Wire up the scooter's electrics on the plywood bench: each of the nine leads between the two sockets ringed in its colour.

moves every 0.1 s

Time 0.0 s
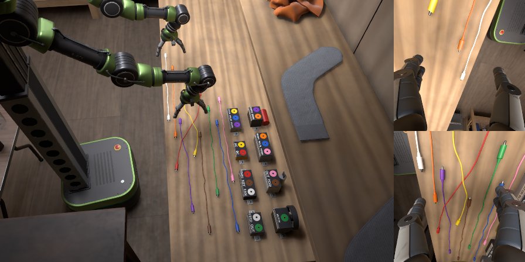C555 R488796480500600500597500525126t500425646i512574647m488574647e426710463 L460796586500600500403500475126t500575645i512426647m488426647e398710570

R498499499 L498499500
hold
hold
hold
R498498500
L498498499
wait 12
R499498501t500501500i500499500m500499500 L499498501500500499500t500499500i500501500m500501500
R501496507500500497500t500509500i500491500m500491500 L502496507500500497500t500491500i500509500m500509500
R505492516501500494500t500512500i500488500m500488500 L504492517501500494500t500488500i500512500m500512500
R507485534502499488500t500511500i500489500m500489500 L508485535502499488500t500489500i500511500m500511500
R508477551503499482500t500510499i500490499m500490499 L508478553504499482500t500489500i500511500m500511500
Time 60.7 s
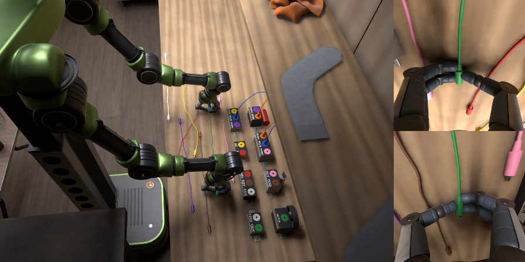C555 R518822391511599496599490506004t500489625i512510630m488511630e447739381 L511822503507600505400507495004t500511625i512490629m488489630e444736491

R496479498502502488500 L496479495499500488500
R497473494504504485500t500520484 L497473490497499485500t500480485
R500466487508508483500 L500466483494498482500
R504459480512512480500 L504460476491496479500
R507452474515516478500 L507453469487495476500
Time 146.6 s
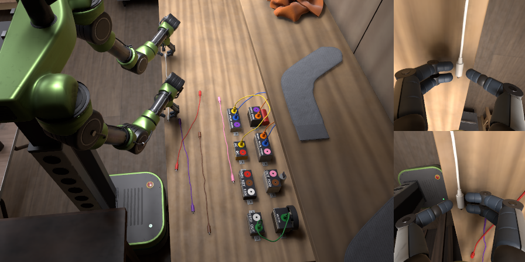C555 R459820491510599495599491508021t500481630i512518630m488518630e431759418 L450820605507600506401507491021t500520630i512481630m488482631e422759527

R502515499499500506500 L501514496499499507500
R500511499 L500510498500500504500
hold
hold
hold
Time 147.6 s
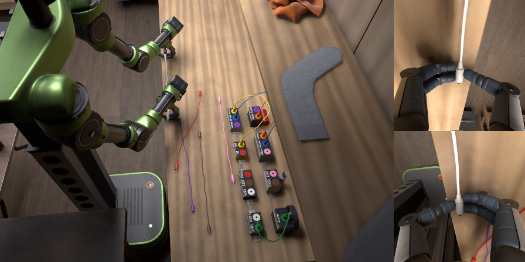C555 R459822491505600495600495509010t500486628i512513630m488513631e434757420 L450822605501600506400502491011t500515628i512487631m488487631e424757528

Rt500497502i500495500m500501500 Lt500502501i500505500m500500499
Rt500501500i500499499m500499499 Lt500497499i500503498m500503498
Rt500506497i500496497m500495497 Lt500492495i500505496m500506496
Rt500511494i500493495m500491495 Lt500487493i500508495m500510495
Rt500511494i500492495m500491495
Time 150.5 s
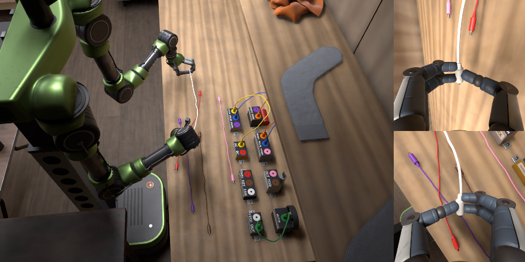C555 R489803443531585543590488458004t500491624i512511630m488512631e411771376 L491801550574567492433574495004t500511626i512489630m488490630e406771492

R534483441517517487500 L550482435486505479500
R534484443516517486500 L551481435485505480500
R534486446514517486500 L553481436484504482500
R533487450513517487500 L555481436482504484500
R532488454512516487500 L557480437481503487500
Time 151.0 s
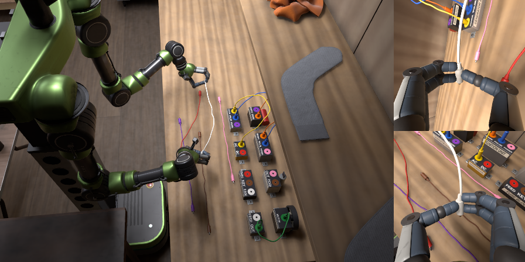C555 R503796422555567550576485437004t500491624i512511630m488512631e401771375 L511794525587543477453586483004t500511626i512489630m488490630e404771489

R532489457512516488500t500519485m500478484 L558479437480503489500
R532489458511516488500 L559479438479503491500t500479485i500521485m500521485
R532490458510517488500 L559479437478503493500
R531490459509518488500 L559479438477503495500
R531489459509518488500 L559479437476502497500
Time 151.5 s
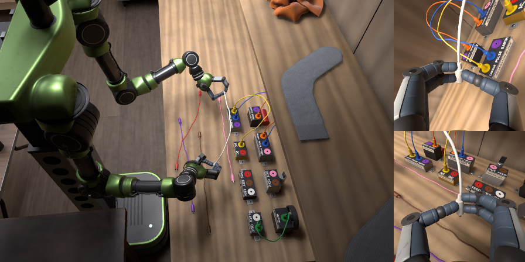C555 R517792405575549545558485420004t500491624i512511630m488512631e400770377 L534785500590524464462584461004t500511626i512489629m488490630e413770492

R531489460508519488500 L559479437475502499500
R531489460507519488500 L558479437475502500500
R530488461506520488500 L551480435475503502500
R526486463506519488500 L540481433476503503500
R520482466505519489500 L520482429477503504500
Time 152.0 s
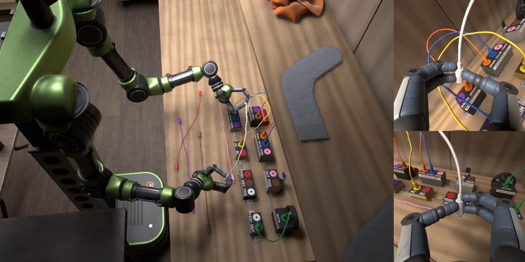C555 R529787389591532528533486407004t500491624i512511630m488512631e401770378 L555777475589511456460567437004t500511626i512489629m488490630e428766492

R513480469503518489500 L500484425479503504500
R508477473503517490500 L483486421480503504500
R505475475502517490500 L472487420481504505500
R504474476502517490500 L468487419481504506500
R505474476502517490500 L466488419481505508500t500482488i500519486m500520486
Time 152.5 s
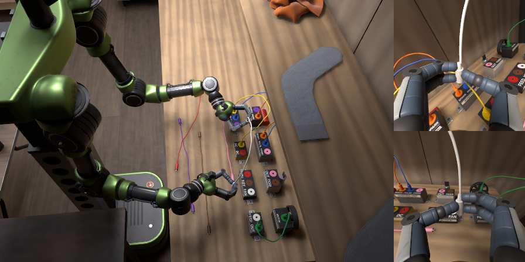C555 R534778378598519507509487401004t500491624i512511630m488512631e397770379 L551771445586504450454545423004t500511626i512489629m488490630e424768486

R505474477503516490500 L466488419480505509500t500480486i500521485m500521484
R504474477503516491500 L466488420481506510500
R504475478503516491500 L466489422482506511500
R504476479502515492500 L468489428483506511500
R503481483502512493500 L474491441486505509500t500481488i500519486m500519486
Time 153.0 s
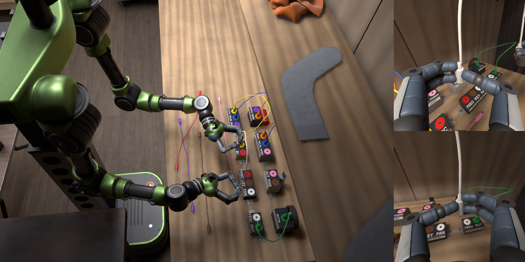C555 R536769369599508488488491401004t500491624i512511630m488512631e395770380 L539767416583503444445520419004t500511626i512489629m488490630e418769481

R502486488501509495500 L481493457490504507500t500479486i500521485m500521485
R500491493 L488496475494503504500t500482488i500519486m500519486
R500495497501503498500 Lt500485492i500517489m500517489
R499497499 Lt500486493i500516490m500516490
Lm500516489
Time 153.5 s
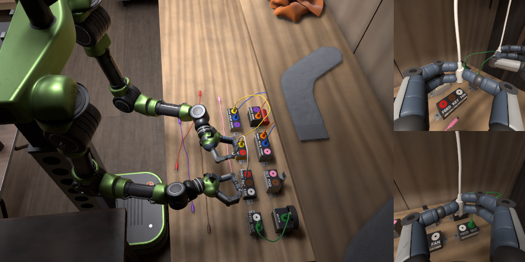C555 R537765365597503478478493403004t500491624i512511630m488512631e395770380 L533765402580503440440506420005t500512627i512490630m488490630e418769479

hold
Lt500484490
hold
hold
R499499501 L499499501
L499499502
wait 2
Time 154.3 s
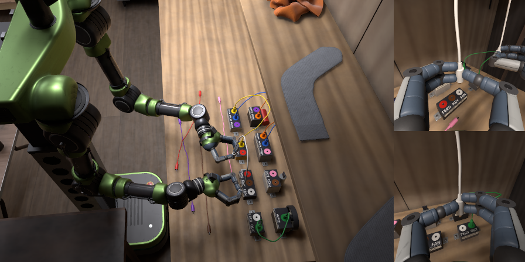C555 R537765365597503478478494403003t500491624i512511630m488512631e394770380 L533765403580503440440507420005t500512628i512490630m488490630e418769479

R499499501
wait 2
R499501501 L499501500
R499506501e501507500 L499506500e500507500
R499514501e501516500 L499514500e500516500
R499524500e500524500 L499524501e500524500
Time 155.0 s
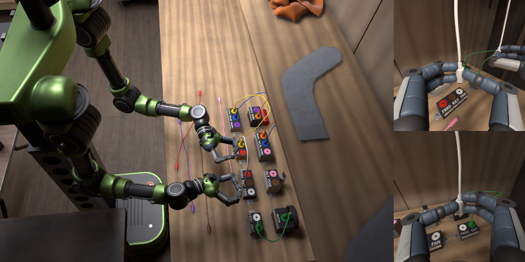C555 R537766365597503478478494403003t500491624i512511630m488512631e394771379 L533767403580503440440507420005t500512628i512490630m488490630e418771479

R499531500e500528500 L499531501e500528500
R499533500e500529500 L499533501e500529500
R499533500e500529500 L498533500e500529500
R498530500e500529500 L498529500e500529500
R498529501e500529500 L498529500e500529500
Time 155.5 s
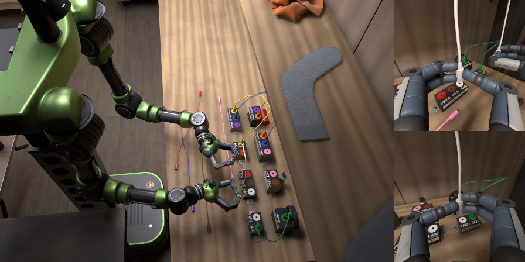C555 R537779365597503478478494403003t500491624i512511630m488512631e394782380 L533780403580503440440506420005t500512628i512490630m488490630e418782479

R499528501e500529500 L499527501e501529500
R499527501e501529500 L499527501e501529500
R499527500e501529500 L499527501e501529500
R499523500e501529500 L499523500e501529500
R499516500e501524500 L499516500e501524500
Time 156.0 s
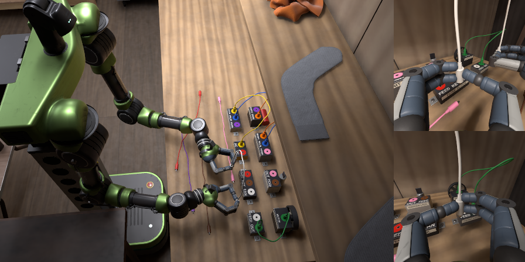C555 R537790365597503478478494403003t500491624i512511630m488512631e394793380 L533791403580503440440507420005t500512628i512490630m488490630e418793479

L499508500
hold
hold
hold
R503502499 L503502497
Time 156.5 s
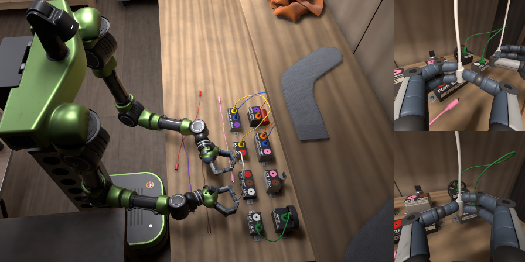C555 R537792365597503478478494403003t500491624i512511630m488512631e394797380 L533793403580503440440507420005t500512628i512490630m488490630e418797479

R508504498499500500500 L508504493
R517508494 L517508486
R526512491 L525511480m500515490
R533516489499500500500 L532515474
R537518487498500500500 L535516470
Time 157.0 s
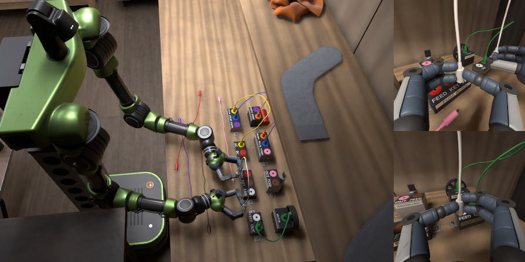C555 R545796362597502478478493403003t500491624i512511630m488512631e402798378 L541797396580502440440507420005t500512628i512490630m488490630e425795476

R537518487 L536517470501500500500
R534516488 L534515472t500482487i500517488m500517488
R527513490 L527512478t500479485i500519486m500519487
R519509493499500500500 L518508484t500478482i500521484m500521485
R511505497 L510504491t500478483
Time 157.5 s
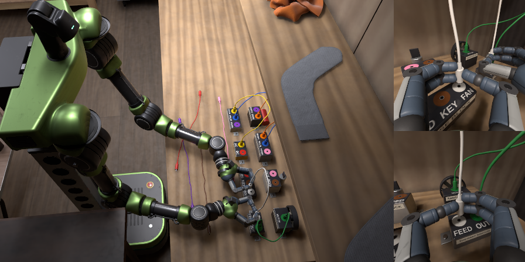C555 R557802357597502478478491403003t500491624i512511630m488512631e414798375 L553802386580503440440507420004t500511626i512490630m488490630e439788468

Lt500481487i500519487m500519487
L501500499t500485491i500517489m500516489
Lt500486492i500516489m500515490
hold
R499499500
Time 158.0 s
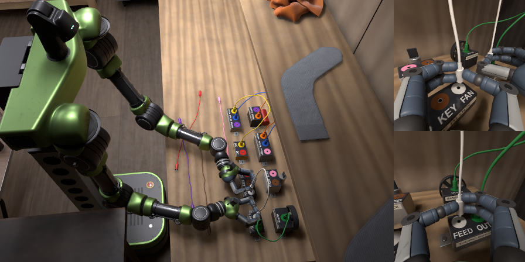C555 R558802357597502478478491403003t500491624i512511630m488512631e416798374 L554803385580503440440507420005t500512627i512490630m488490630e441787467

hold
hold
hold
hold
R499502503 L500502501501500500500
R499505504501499500500 L500505502
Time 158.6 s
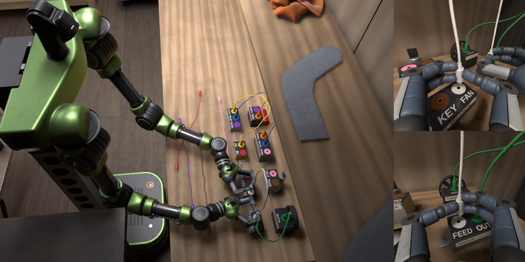C555 R558802357597502478478491403003t500491624i512511630m488512631e416798374 L554803385580503440440507420005t500512627i512490630m488490630e441787467

R499508504 L501507502501500501500
R500508502 L500508501
R500507501500500500500 L501508500
R501507500 L500508500
R500508501 L500508500
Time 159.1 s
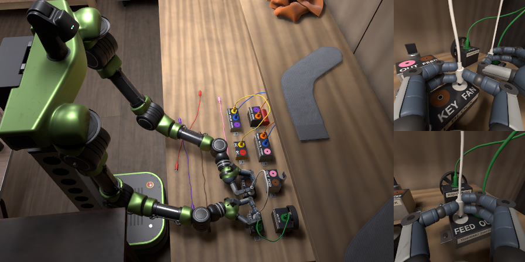C555 R558806358598502478479491403003t500491624i512511630m488512631e416798374 L555806385580504440440507420005t500512627i512490630m488490630e442786467

R499509501 L499509501
R497511502 L498510501t500484489i500517488m500516489
R496513502 L497513501t500481487i500518487m500518488
R496515502 L497515501t500479484i500520485m500520485
R496517501 L497518502t500478483i500521484m500521484
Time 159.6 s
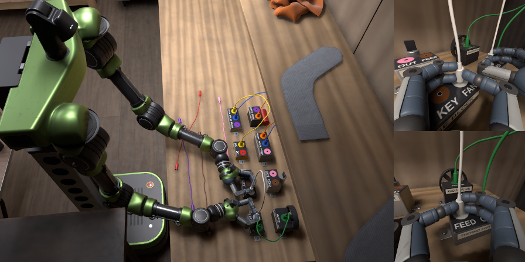C555 R558808358598501478478491403004t500491624i512511630m488512631e417798374 L555808385580503440440508420005t500512627i512489630m488490630e443786467

R497517501 L496519502
R496519501 L496520502t500478481i500520487m500521486
L496519502
hold
hold
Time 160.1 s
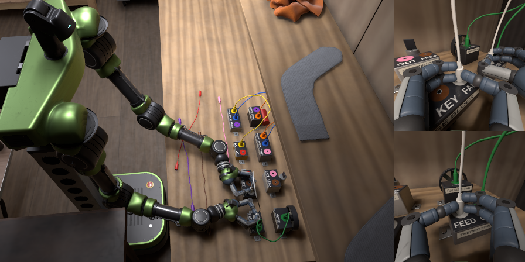C555 R558809358598500478478491403004t500491624i512511630m488512631e417798374 L554809385580502440440508420004t500510626i512489630m488490631e444785466

hold
L497518502501500502500
hold
hold
hold
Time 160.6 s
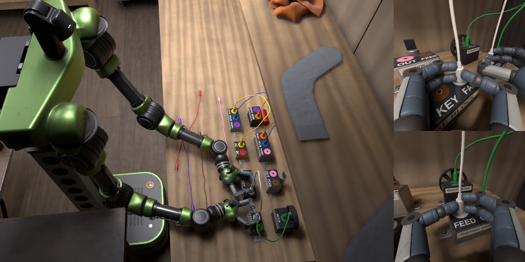C555 R558809358598500478478491403004t500491624i512511630m488512631e417798374 L554809385580503440440508420004t500510626i512489630m488490631e444785466

R497512501 L498512502
R498506501500500501500 L498506501500500501500
R499502501500499500500 L499502501500500500500
R499499500m500478484 L499499501t500483487i500517490m500516489
R499498500t500514491i500485490m500483489 Lt500494496i500506497m500506497
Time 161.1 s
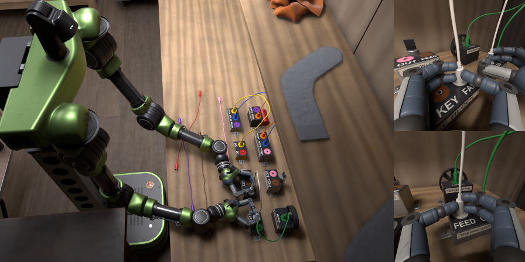C555 R558808358598501479479491403004t500491624i512511630m488512631e417799374 L554809385580503440440509420004t500511626i512489630m488490631e443786467

R498498500500500499500t500502501i500497497m500495496 L498499501t500501500i500499500m500499500
Rt500492505i500505500m500504499 Lt500502500i500498500m500498500
Rt500490506i500507500m500506499 Lt500503500i500497499m500497500
Rt500489505i500507500m500506499 Lt500503500i500497499m500496500
Rt500494502i500504500m500504500 Lt500503500
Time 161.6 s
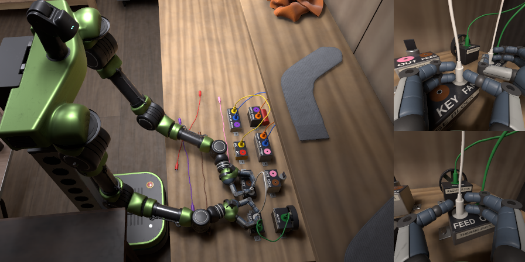C555 R558808358598500479479491403020t500481630i512518631m488518630e416798374 L554809386580503440440508420012t500515626i512485630m488486631e443786467

Rt500499500i500501500m500501500 Lt500501501i500497500m500496500
R499500501 Lt500501502
Ri500499500 L499499500t500502502
Rt500501500 Lt500502502
R499499501 L499499500
R498498501 L498498501t500502501
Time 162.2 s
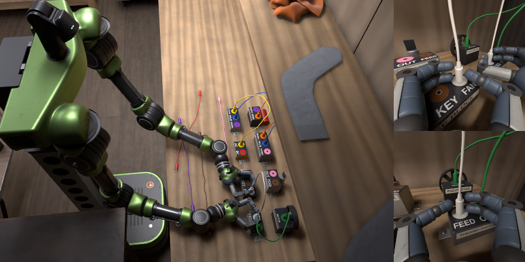C555 R558808358598500479479491403020t500481630i512518630m488518630e416798374 L554809385580503440440508420017t500517629i512483630m488483631e443786467

R497495501 L497496502t500501501
R495493501 L495493503
R493491502 L494492504
R491490502 L492491506
R485487504 L487487510
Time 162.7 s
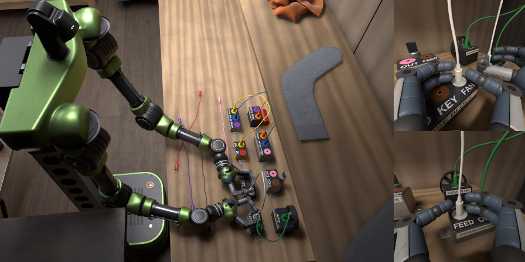C555 R556806358598500479479491403020t500481630i512518630m488518630e415798375 L553806386580503440440508420018t500518630i512483630m488483631e441787468

R479482505t500499500i500501500 L481482514t500501500i500499500m500499499
R471477506501500501500 L473477519499500500500
R466472507 L466472523
R462470507502500501500 L462470527m500499500
R462471507502500501500 L461470527499500500500
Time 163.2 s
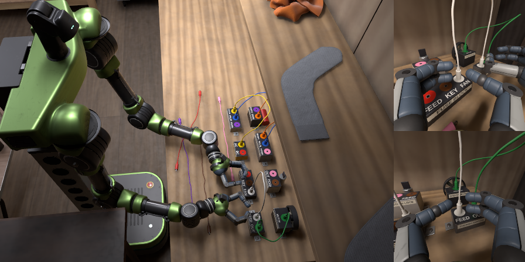C555 R546798360598501479479492403021t500480630i512518631m488518630e404798377 L543798393580503440440508420020t500519630i512482631m488482630e429793474

R468475506 L467475523
R477481504501501501500 L475481518499500500500
R486489503 L485488511
hold
hold
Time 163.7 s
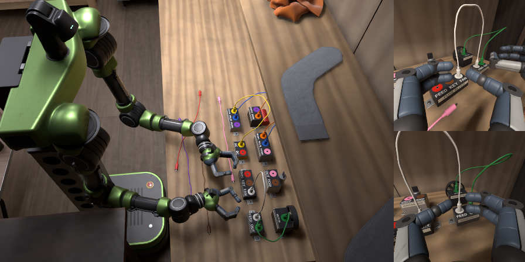C555 R537791362598503478479493403021t500480630i512518631m488518630e396797380 L534791400580503440440507420020t500519630i512482631m488482630e420796478

hold
hold
B500501500
B500510500
B500525500
B500540499
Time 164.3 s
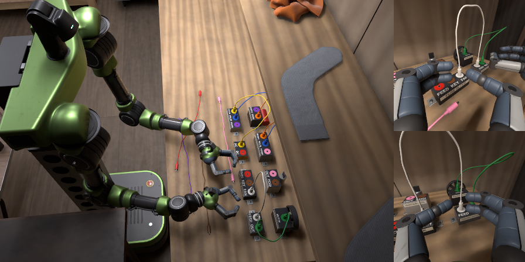C555 R537791365598503478479494403021t500480630i512518631m488518630e396797384 L534791403580503440440508420020t500519630i512482631m488482630e419796483

B500548499
B500549500
R499499500 B500540500
B500524500
hold
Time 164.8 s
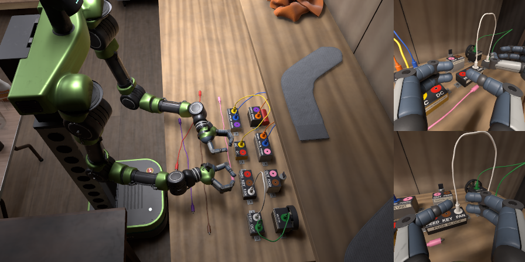C555 R534790390598503478478493403021t500480630i512518631m488518630e394797406 L531790428580502440440506420020t500519630i512482631m488482630e417796504

hold
hold
hold
hold
hold
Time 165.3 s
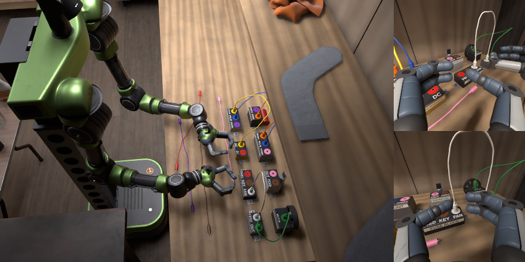C555 R535791387598503478478493403021t500480630i512518631m488518630e394797405 L531791425580503440440507420020t500519630i512482631m488482630e417796504

hold
hold
hold
hold
hold
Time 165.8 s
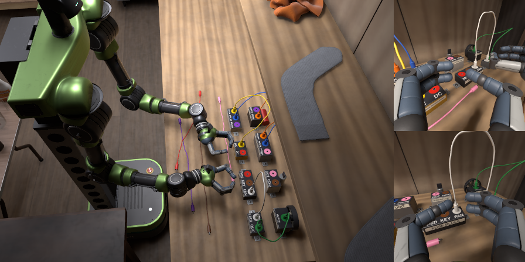C555 R535791387598503478478493403021t500480630i512518631m488518630e394797406 L531791425580503440440507420020t500519630i512482631m488482630e417796504

hold
R499498501 L499498501
R499494500e500495500 L499494500e500495500
R499488500e500489500 L499488500e500489500
R499481500e500481500 L499481500e500481500
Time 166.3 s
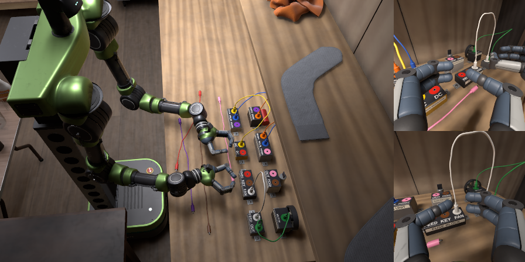C555 R535789387598503478478493403021t500480630i512518631m488518630e394796406 L532790425580503440440507420020t500519630i512482631m488482630e417795504

R499474501e501476500 L499474501e500475500
R499468501e501472500 L499468501e501472500
R499465501e501471500 L499465501e501471500
R499466500e501471500 L499466500e501471500
R499469500e501471500 L499468500e501471500
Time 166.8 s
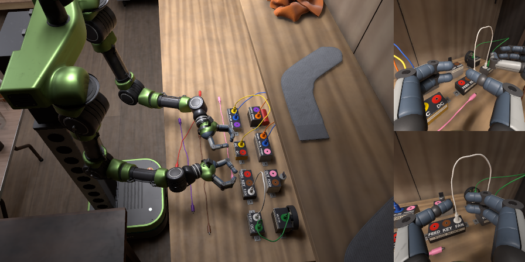C555 R535778387598503478478493403021t500480630i512518631m488518630e394786405 L532778426580503440440507420020t500519630i512482631m488482630e417785504

R499470500e500471500 L499470500e500471500
R499470501e500471500 L499470501e500471500
R499471501e500471500 L499471501e500471500
R499470501e500471500 L499471501e500471500
R499470500e500471500 L499470500e500471500
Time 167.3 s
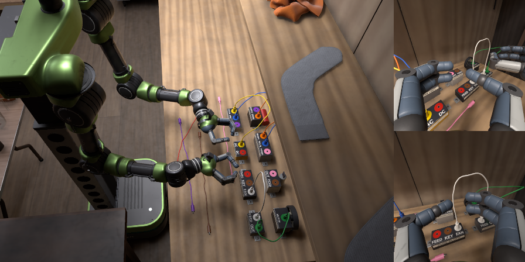C555 R535767387598503478478493403021t500480630i512518631m488518630e394775405 L532767425580503440440507420020t500519630i512482631m488482630e417774504

R499470500e500471500 L499470500e500471500
R499470500e500471500 L499470500e500471500
R499471501e500471500 L498471501e500471500
R498471501e500471500 L498471501e500471500
R498470501e500471500 L498470501e500471500
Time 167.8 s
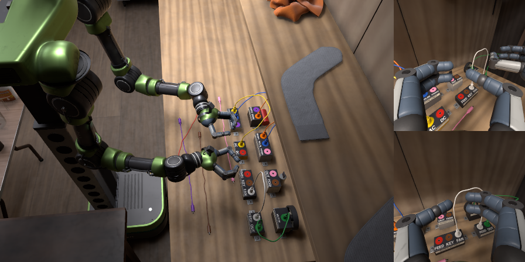C555 R535755387598503478478493403021t500480630i512518631m488518630e394764405 L531755425580503440440507420020t500519630i512482631m488482630e417762504

R498471501e500471500 L499470501e501471500
R499471500e501471500 L499471500e501471500
R499474500e500471500 L499474500e501471500
R499479500e500473500 L499479500e500473500
R499486500e500481500
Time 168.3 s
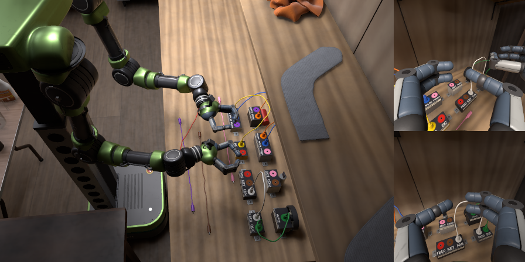C555 R535745387598503478478493403021t500480630i512518631m488518630e394752405 L532745425580503440440507420020t500519630i512482631m488482630e417751504

L499493501
hold
hold
R499498501
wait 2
R497502499496499501500 L497502502502501500500
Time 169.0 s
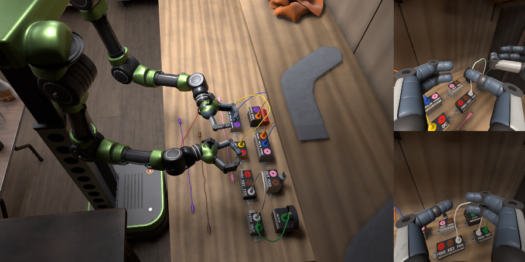C555 R535743387598503478478493403021t500480630i512518631m488518630e394750406 L532743426580503440440507420020t500519630i512482631m488482630e417749504

R495507496492498502500 L494507505505503500500
R491516490484495504500 L490516511510505501500
R488524485476493506500 L486524515514508502500
R485531481470491509500 L484530519518510503500
R484535479467489511500 L482533521521511504500
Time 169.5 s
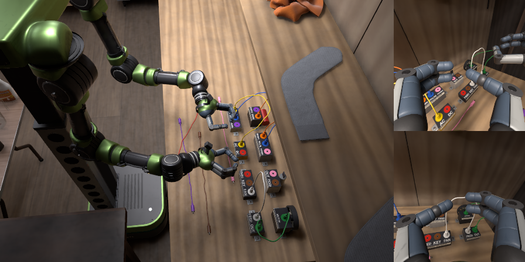C555 R532750384599504484486471405021t500480630i512518631m488518630e394750407 L528750429575512435434516426020t500519630i512482631m488482630e416749505

R483538478466487513500 L481536523523511505500
R482539477466486515500 L480537523524511506500
R482539477467486516500 L480538523525510506500
R482539476468486518500 L479538523526510507500
R482539476469485520500 L479539523526510507500
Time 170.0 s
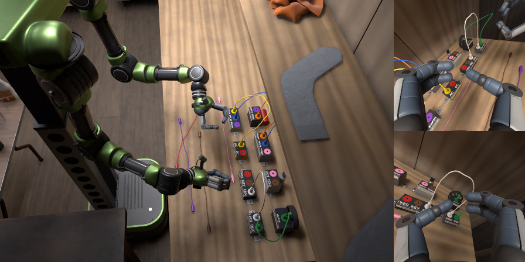C555 R525765375598519497511432428021t500480630i512518631m488518630e398750407 L521765438564538433423532445020t500519630i512482631m488482630e415749507

R481539476470484521500 L479539523527509508500
R481539476472484523500 L479540523527508508500
R482539475473484524500 L479540523528508509500
R482540475475484526500 L478540523529507509500
R482540475476484528500 L478540523529507510500
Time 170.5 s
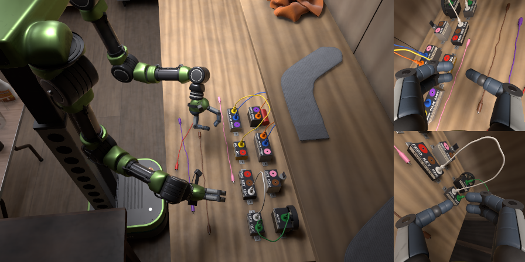C555 R518782366588547505546419464021t500480630i512518631m488518630e406751403 L512782447551566446414540467020t500519630i512482631m488482630e416749506

R482540476478485530500 L478541523530506510500
R482541476480485531500 L478542523530505510500
R483541475482486533500 L477543523531504510500
R483542475484487534500 L477543523532503510500
R483541476486489534500 L477543523531502509500
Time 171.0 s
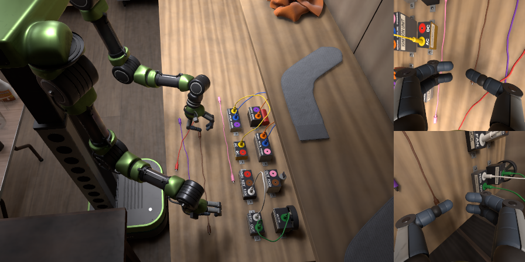C555 R511800356560580504580440496021t500480630i512518631m488518630e417750396 L504799456538589474408537489020t500519630i512482631m488482630e418748503

R484539477488490533500 L479540521530501509500
R487532482491493527500 L482533518524501507500
R490522487493495520500 L487523513518500505500
R493512493496498512500 L491514508511500503500
R496505497 L495506505
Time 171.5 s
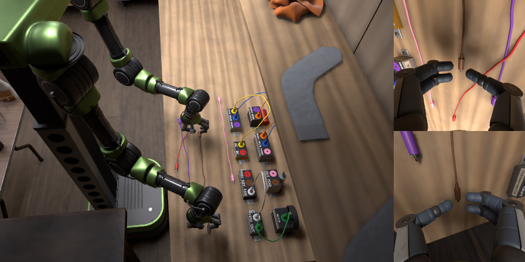C555 R506812349529596498595471510021t500480630i512518631m488518630e429748391 L497812463530595503404530501020t500519630i512482631m488482630e420747500

hold
hold
hold
hold
R502505502499501506500 L503506499500499505500
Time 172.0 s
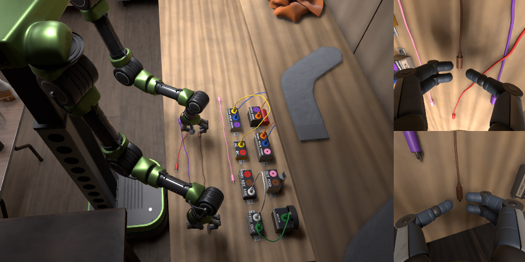C555 R506813348527596497596473510021t500480630i512518631m488518630e430748390 L497813464529596505404529501020t500519630i512482631m488482630e421747500

R504511503499502512500 L505512498499497510500
R506517504499502516500 L507517498499496514500
R507519503499502516500 L507520498499495516500
R505519503499502514500 L506520499499495515500
R502517502499502511500 L503517500500496513500
